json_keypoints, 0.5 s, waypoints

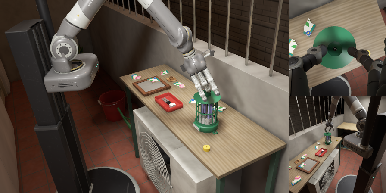R 704 -13 245, 42 -1 -91, 3 -100 2, 44, tips 0 -35 176, 30 104 172, 0 32 178, -30 101 173. Base. Camera 517 -1191 883, -8 86 -50, 99 4 -10
{"arm": {"points": [653.5, -11.7, 353.5, 702.8, 19.4, 243.8, 704.8, -44.7, 245.3], "thumb": [0.0, -35.1, 175.6], "index": [30.3, 104.3, 172.3], "middle": [0.0, 32.3, 177.7], "ring": [-30.3, 100.9, 173.3]}, "base": [0.0, 0.0, 0.000]}

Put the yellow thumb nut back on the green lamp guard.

{"arm": {"points": [659.2, -106.0, 344.8, 671.0, -81.2, 223.3, 713.4, -132.1, 235.7], "thumb": [0.0, -36.5, 175.6], "index": [30.3, 124.3, 157.2], "middle": [0.0, 33.9, 177.7], "ring": [-30.3, 123.9, 157.5]}, "base": [-0.2, 0.0, 0.000]}
